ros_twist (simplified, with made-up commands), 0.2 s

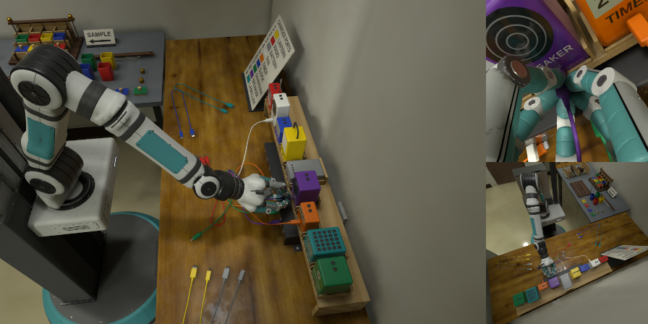R 693 -121 103, 87 1 -50, -50 -2 -87, 8, tips 0 -18 144, 11 -4 146, 6 7 145, -6 6 145, -12 -4 147. Base. Camera 507 -609 906, 9 62 -78, 99 -13 1

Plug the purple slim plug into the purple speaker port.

twist: {linear: {x: 0.004, y: 0.002, z: -0.008}, angular: {x: 0.00, y: 0.00, z: 0.00}}
gripper: {position: 0.000}
thumb: {thumb_x: 0.000, thumb_y: 0.000, thumb_z: 0.000}
index: {index_x: 0.000, index_y: 0.000, index_z: 0.000}
middle: {middle_x: 0.000, middle_y: 0.000, middle_z: 0.000}
ring: {ring_x: 0.000, ring_y: 0.000, ring_z: 0.000}
little: {little_x: 0.000, little_y: 0.000, little_z: 0.000}
cmd_vel: {linear: {x: 0.000, y: 0.000}, angular: {z: 0.00}}
